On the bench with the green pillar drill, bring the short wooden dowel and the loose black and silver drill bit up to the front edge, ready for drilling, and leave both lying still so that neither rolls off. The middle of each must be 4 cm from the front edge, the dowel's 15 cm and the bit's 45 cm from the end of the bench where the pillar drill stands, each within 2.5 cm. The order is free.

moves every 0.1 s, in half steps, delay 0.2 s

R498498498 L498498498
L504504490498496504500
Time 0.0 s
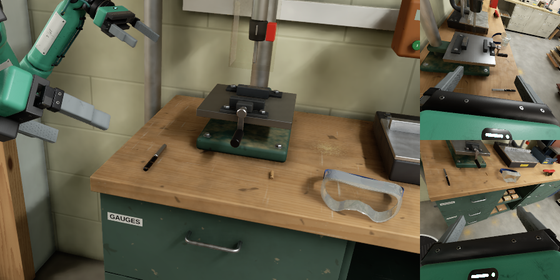C524 R461557382565554554576457452110e391597301 L461554523584544468467495406110e358603549

L515512477494492508500
L528522459487486514500
L536530445483480519500
L539534435483476523500
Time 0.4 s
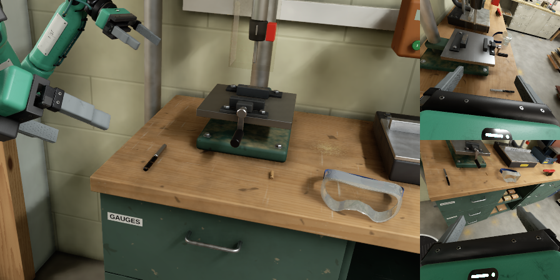C524 R461557382565554554576457452110e391597301 L466558518583548472475486404110e361602551

L537538433483476525500
L533538433485476525500
R496498500 L527538435485474525500
L521538437487472526500
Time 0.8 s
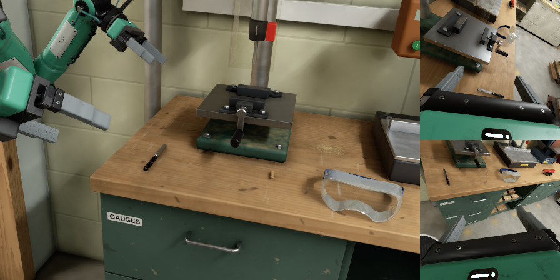C524 R461557382565554554576457452110e391597301 L473565505578558479493474404110e374595558

L514540439489472526500
L510540442489472526500e591436522
L508540446491472526479e594446508
L504540452493470526500e595472488
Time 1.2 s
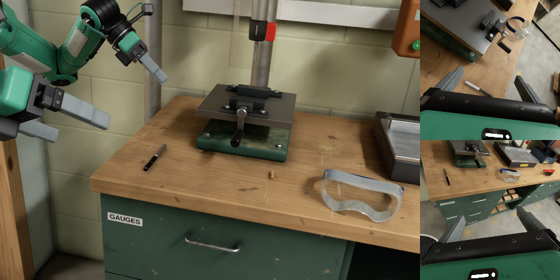C524 R461557382565554554576457452110e391597301 L477574493570571488518467408110e392583563

L500540456493470524467e589496470
L498542458493470524500e579500467
L495542464495470524472e571496467
L493540470495468522500e563494468
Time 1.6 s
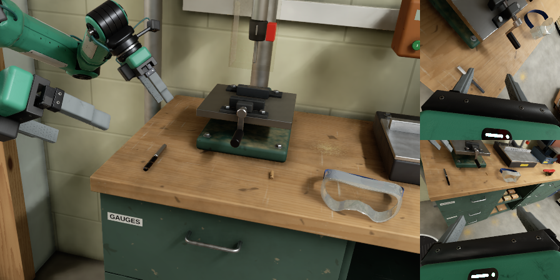C524 R461557382565554554576457452110e392597301 L479583483558582499544468416064e410579559

L491542476497466522485e555494470
L491542482499466520500e547492474
L490542488499466520500e539490480
L488542496499466518500e531488487
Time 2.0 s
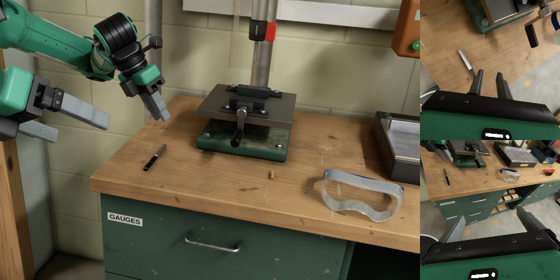C524 R461557382565554554576457452110e391596301 L477593478542590511570476433027e422578553

L488542502499466516500e524484493
L488544508501464516500e520480497
L485544513501464516500e514478501
L487542520502466512500e508478504
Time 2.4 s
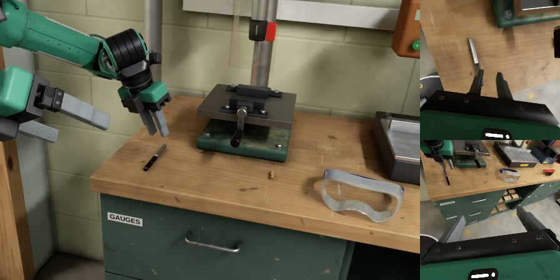C524 R461557382565554554576457452110e392597301 L476601478528594519585485450027e427574551

L487540524504466510500e504480508
L489534524504472508500e504482506
L491528522502478508500e500488506
L493516514500486504500e498496504
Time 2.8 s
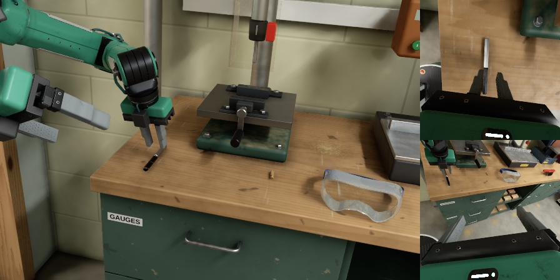C524 R461557382565554554576457452110e391597301 L474610483515595526596493472027e428570553

L496506504500494502500
hold
hold
hold
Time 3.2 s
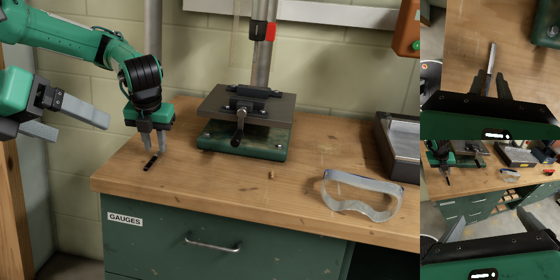C524 R461557382565554554576457452110e392597301 L473613485511596527597495478027e428569553

hold
L496496500
L496496498
L496496498
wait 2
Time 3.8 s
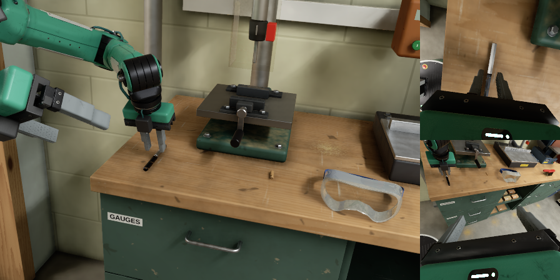C524 R461557382565554554576457452110e392597301 L473612484511596527597495478027e428569553

L500510500
L500524500
L500528500
L498520500
L498510498
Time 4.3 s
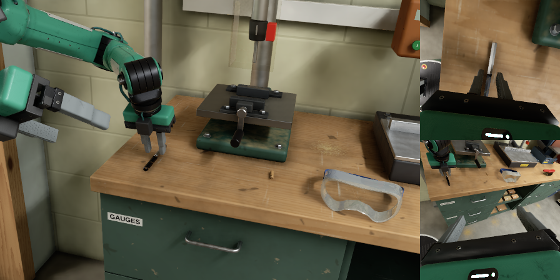C524 R461557382565554554576457452110e392597301 L473616484511596527597495478027e427570553

L498502498
hold
L498498500500498500473
hold
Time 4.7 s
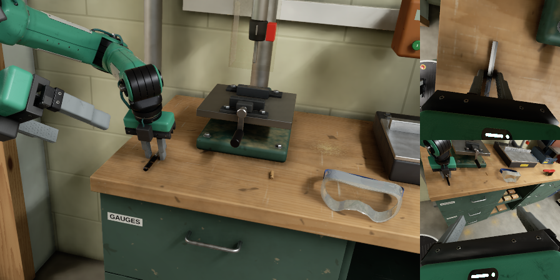C524 R461557382565554554576457452110e392597301 L473618484511596527597495478027e427571553

hold
hold
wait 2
L502474496
L514452491
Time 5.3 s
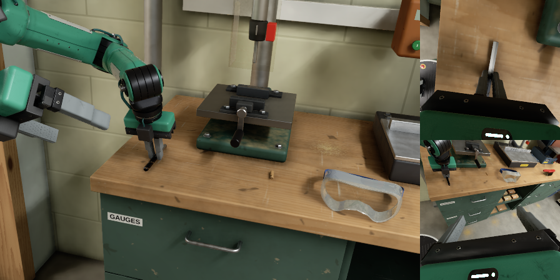C524 R461557382565554554576457452110e391597301 L474618485511596527598495479011e427571553

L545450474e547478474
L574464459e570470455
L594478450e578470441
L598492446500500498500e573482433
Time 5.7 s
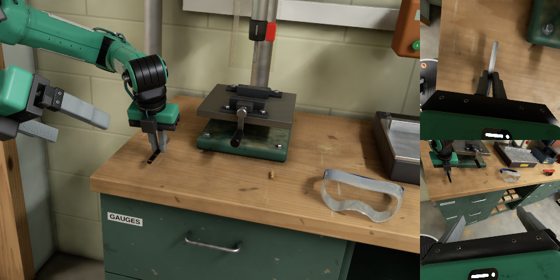C524 R460557383565554554576457452110e391597301 L480611481511596527598495479011e436567548

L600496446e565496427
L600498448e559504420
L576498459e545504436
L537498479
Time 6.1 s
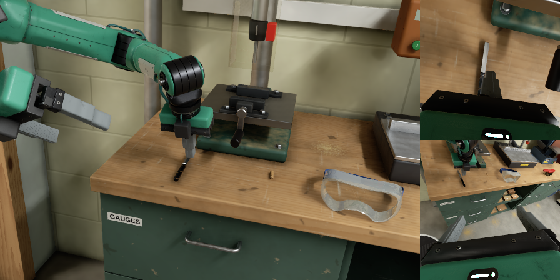C524 R461557382565554554576457452110e391597301 L501609470510596527598496479000e449565533

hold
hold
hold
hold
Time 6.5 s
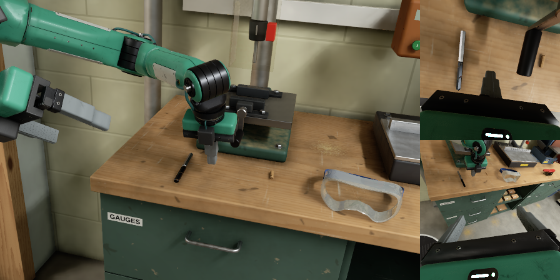C524 R460557382565554554576457452110e392597301 L508609466511596527598495479000e452565529

L480500507502500502531e498490510
L459504516502498502500e491480526
L445506524502496504500e483484533
L439508526502496504500
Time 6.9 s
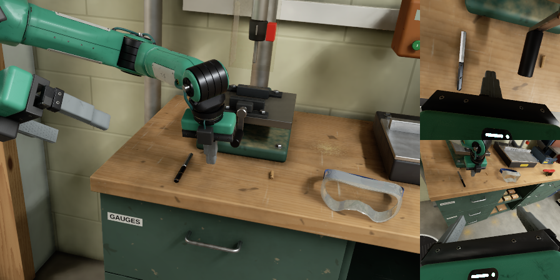C524 R461557382565554554576457452110e392597301 L505609467510595528598496479030e451563532

L445514524504498504500
L455520518504498504500
L472524511502498504500
L484526503
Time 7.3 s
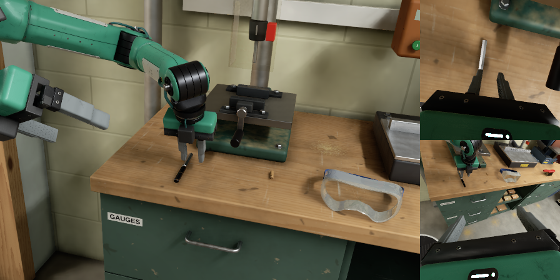C524 R460557382565554554576457452110e391597301 L495612472507595530598498481031e446563538

L492524502
L496518500
L498508500
hold
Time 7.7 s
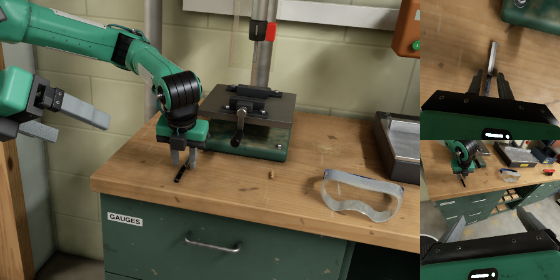C524 R461557382565554554576457452110e391597301 L492618473506595531598500481031e445565539

L498500498500500500469
hold
hold
hold
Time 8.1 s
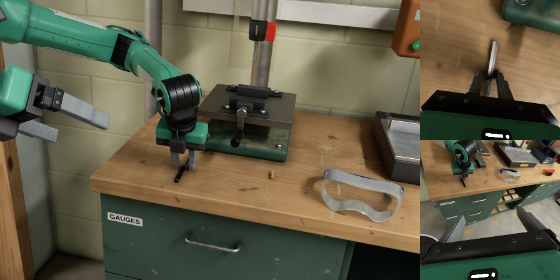C524 R461557382565554554576457452110e391597301 L492618473506595530598500482011e445565539

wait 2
L504476498
L514454491
L547448474
L578464457e554470440
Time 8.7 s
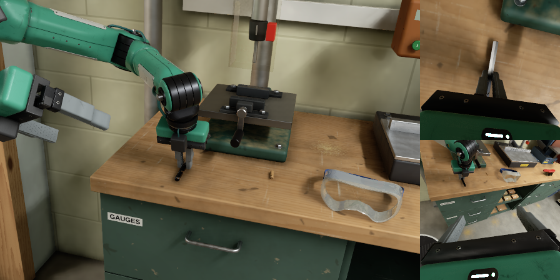C524 R461557382565554554576457452110e391597301 L494614473506595530598500482011e446563538

L598480450500502500500e561470424
L604490448e555482416
L602496448500502498500
L602496448
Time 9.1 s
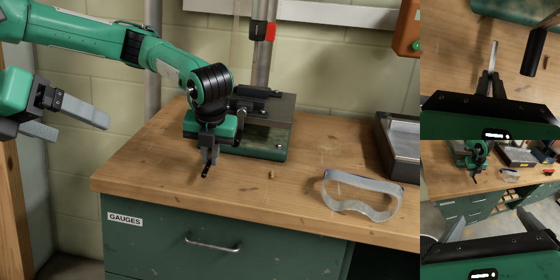C524 R461557382565554554576457452110e392597301 L513610463505595530598501481011e457559523

L602496446500504496500
L602496446
L602498448
L596504452500502498500
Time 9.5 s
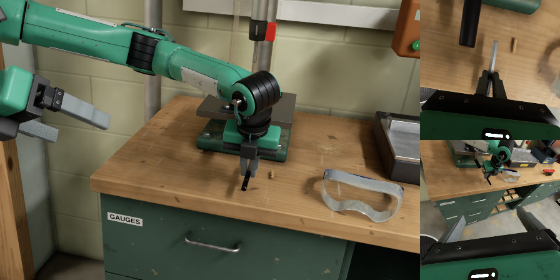C524 R461557382565554554576457452110e392597301 L534610452506595530598501479011e466557502

L574520463
L551532476
L524536489
L506530498
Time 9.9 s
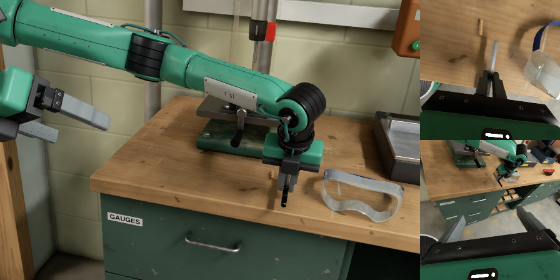C524 R461557382565554554576457452110e392597301 L551614443506595530598501479011e469554478

L498520502
L496506502
hold
hold
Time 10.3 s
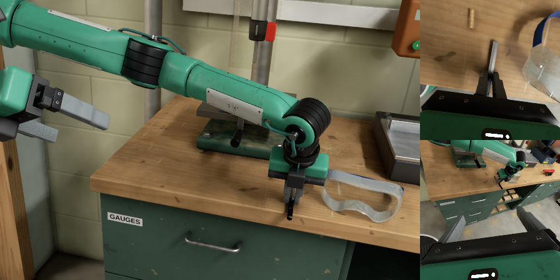C524 R461557382565554554576457452110e392597301 L552618443506595530598500478011e469555475

hold
hold
hold
L494498504
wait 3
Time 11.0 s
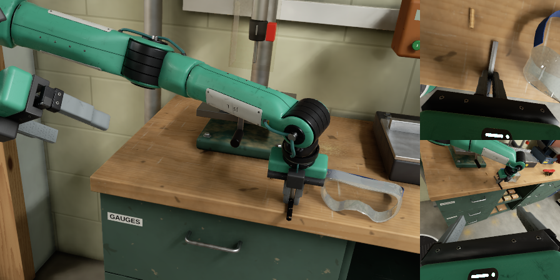C524 R461557382565554554576457452110e391597301 L552618443506595530598500478011e469556476

hold
L498498500500500500516
hold
hold
L496498502
